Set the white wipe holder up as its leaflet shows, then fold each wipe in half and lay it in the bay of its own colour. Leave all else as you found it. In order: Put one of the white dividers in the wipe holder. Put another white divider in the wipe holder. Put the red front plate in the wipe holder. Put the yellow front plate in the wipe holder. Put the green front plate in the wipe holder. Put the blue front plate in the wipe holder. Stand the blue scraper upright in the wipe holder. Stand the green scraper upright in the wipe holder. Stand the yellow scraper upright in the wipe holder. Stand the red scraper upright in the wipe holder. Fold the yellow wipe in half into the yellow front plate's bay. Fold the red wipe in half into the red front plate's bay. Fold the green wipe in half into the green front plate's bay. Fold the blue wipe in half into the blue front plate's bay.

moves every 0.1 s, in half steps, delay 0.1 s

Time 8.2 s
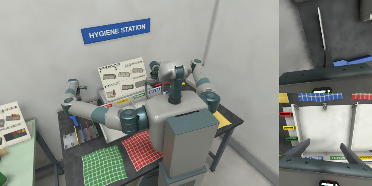C537 R523712526500600500404500473128e607654537 L357742524500600500543500410003e384667443

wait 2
L502494498
L502488498
L504468498
L504446498
L506424496
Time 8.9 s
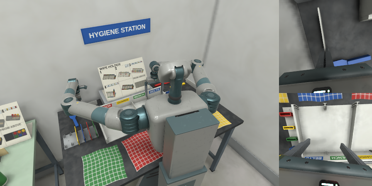C537 R523712526500600500404500473128e607654537 L358740524500600500543500410003e384666442

L506410494
L510406492
L518408486500504500500
L535422471500510500500
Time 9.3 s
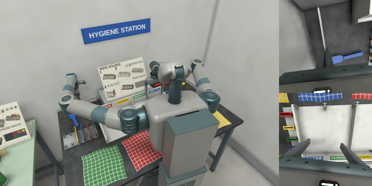C537 R523712525500600500404500473128e607654537 L358727523500600501543500410003e383661441

L555436455500516500500
Re498502500 L572448440500522500500e476478437
L584456430498526498500
L590462426498528498500
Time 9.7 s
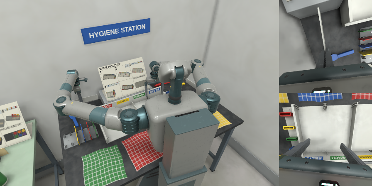C537 R523712525500600500404500473128e607654537 L366717517499600501535501406003e379657433

L592466426498530498500
L590474432498534498500
L588480438498538498500
L589488446498542498500
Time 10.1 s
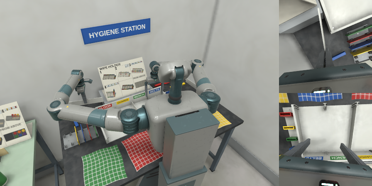C537 R523712525500600500404500473128e607654537 L380712506499600501519501402003e376655421

L587494448498546498500
L587496452498548500500
L585498452500548500500
L585498452500548498500
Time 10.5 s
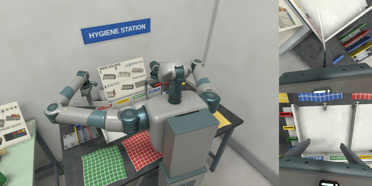C537 R523712526500600500404500473128e607654537 L393711498499600500494500400003e375655416

L587498452500548498500
L585498452498548498500
L585498454498548500500
L587498460498548500500e502494510
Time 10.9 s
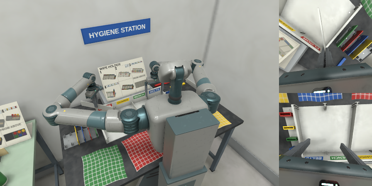C537 R523712525500600500404500473128e606654537 L407711490499600501468501405003e374655412

L593500466498548498500
L597500473500548498500
L599500479500548498500
L600500485500546500500
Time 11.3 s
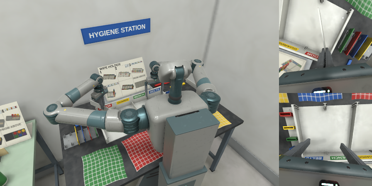C537 R523712526500600500404500473128e606653537 L421712485500600500444500417003e375654414

L600502487500546500500
L602502489498546500500
L602502487498548498500e522496575
L600504487498546498500e524498577
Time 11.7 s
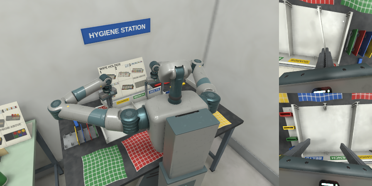C537 R523712526500600500404500473128e606653537 L437712484499600500425500434003e376655423

L592508490500542498500e524496569
Re496508500 L572524492500532500500e520510558
L548538495500522500500
L526552497500512500500
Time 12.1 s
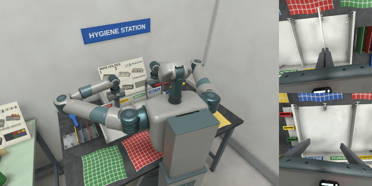C537 R523712525500600500404500473128e606654537 L450715483500600500412500452003e380654435

L512560500
L504562500
L500556500
L500540500
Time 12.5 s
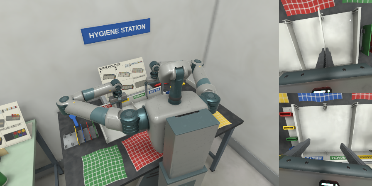C537 R523712525500600500404500473128e606654537 L452724483500600500410500456003e381659437

L502524500
hold
hold
hold
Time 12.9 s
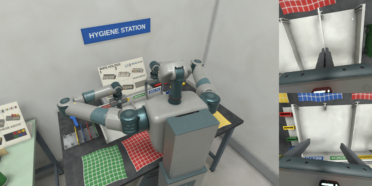C537 R523712526500600500404500473128e606654537 L452729483500600500410500456003e381663437

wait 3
L500498500
L498500502
L496502506
L496506506
L498510506
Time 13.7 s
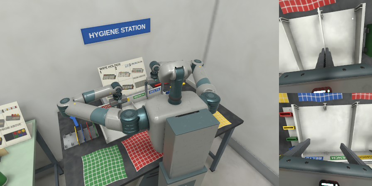C537 R523712526500600500404500473128e606654537 L451729483500600500410500455003e381663437

L500514502
L502516500
L502518500
L502520500
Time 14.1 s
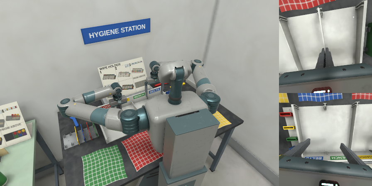C537 R523712526500600500404500473128e606654537 L451731484500600500410500455003e381664437

L502522500
L502524498
L502526498
L502526498
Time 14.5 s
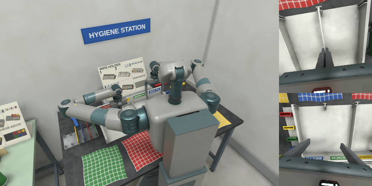C537 R523712526500600500404500473128e606654537 L451735484500600500410500456003e381666437

L502524498
L502522498
L502514500
L502508500
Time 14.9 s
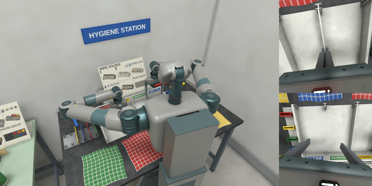C537 R523712526500600500404500473128e606654537 L451740484500600500410500456003e381669436

hold
L502500498
hold
hold
hold
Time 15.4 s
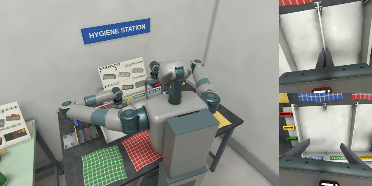C537 R523712526500600500404500473128e606654537 L451741484500600500410500456003e381669436

hold
hold
L502500500
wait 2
L502504498
L502506498e500498500
L502510498
L502514498
hold
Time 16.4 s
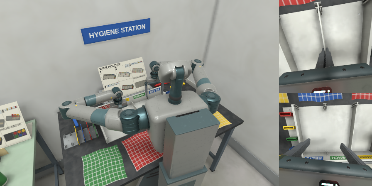C537 R523712525500600500404500473128e606654537 L451741484500600500410500456003e381669436

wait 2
L500510498
L500504498
L500500498
L500496498
hold
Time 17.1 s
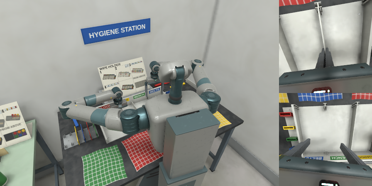C537 R523712526500600500404500473128e606654537 L451741484500600500410500456003e381669436

L502494498
hold
hold
hold
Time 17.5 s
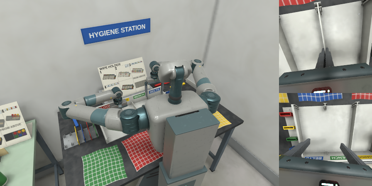C537 R523712526500600500404500473128e606654537 L451741484500600500410500456003e381668436

L502498500
hold
hold
L502498500
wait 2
L502504500
L502508500
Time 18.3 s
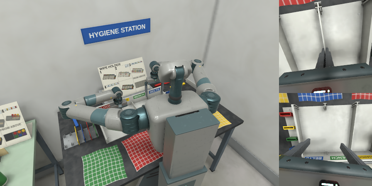C537 R523712526500600500404500473128e606653537 L451740484500600500410500455003e381668436

L502514500
L502516498
L500522498
L500526498
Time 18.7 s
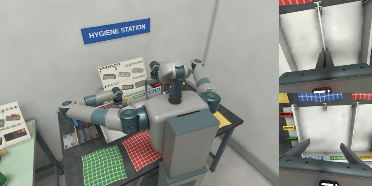C537 R523712525500600500404500473128e606653537 L451741484500600500410500456003e381669437

L500528498
hold
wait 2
L500522498
L500516498
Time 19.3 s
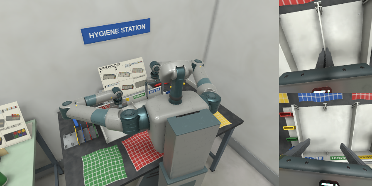C537 R523712525500600500404500473128e606654537 L451741484500600500410500456003e381669436

L500510498
L500506498
L500500498
L500494498
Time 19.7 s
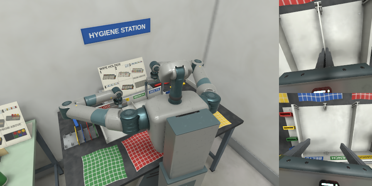C537 R523712526500600500404500473128e606654537 L451741484500600500410500456003e381669436

hold
hold
L502494500
hold
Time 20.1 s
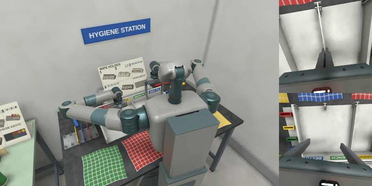C537 R523712526500600500404500473128e606654537 L451741484500600500410500456003e381669436

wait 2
L502500500
L502504500
L502506500
L502508500
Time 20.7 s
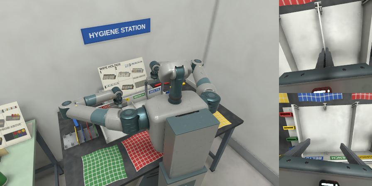C537 R523712525500600500404500473128e606653537 L451741484500600500410500455003e381669436

hold
hold
hold
L502504498500500500512
L502502498500500500521
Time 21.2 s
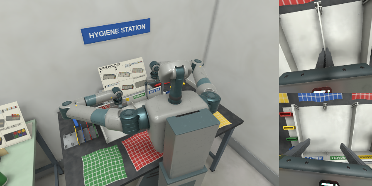C537 R523712525500600500404500473128e606654537 L451741484500600500410500455008e381669436

L502498498
L502492498
L502490498
L502486498
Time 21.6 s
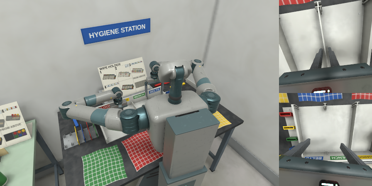C537 R523712526500600500404500473128e606654537 L451741484500600500410500455024e381669436

L502472498
L502456498
L500438498
L496426494e496456498
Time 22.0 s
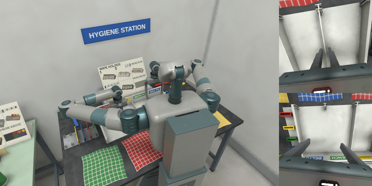C537 R523712526500600500404500473128e606653537 L451737484500600500410500456024e381668436

L484416486
L469414477
L457418467
L453428463
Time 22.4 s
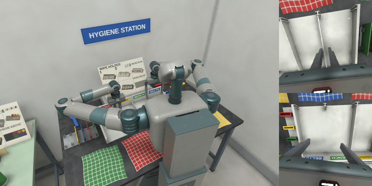C537 R523712526500600500404500473128e606654537 L448724482500600500410500455024e380660434

L463448471
L477468481
hold
L498492496
